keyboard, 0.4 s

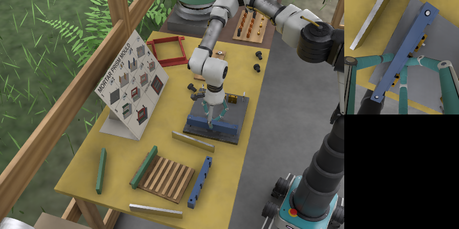R 121 1101 938, 0 100 1, 33 -1 95, 15, tips 0 -22 199, 6 8 197, -6 8 197. Base. Camera 1166, -3 74 67, 100 4 0

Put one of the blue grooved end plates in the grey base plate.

> z7 thumb 0 -33 10 index 12 22 6 middle -11 21 5
